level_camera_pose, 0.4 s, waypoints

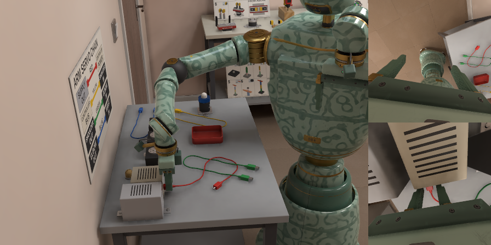R -97 787 1078, -1 100 1, -2 -1 100, 30. L 368 482 935, 0 100 0, -84 0 54, 110. Base. Camera 829, -3 47 88, 100 6 0
R476697519499600501498499600030 L592620484500600500416500554110 B500500500

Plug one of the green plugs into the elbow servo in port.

R489690522500600500457500590030
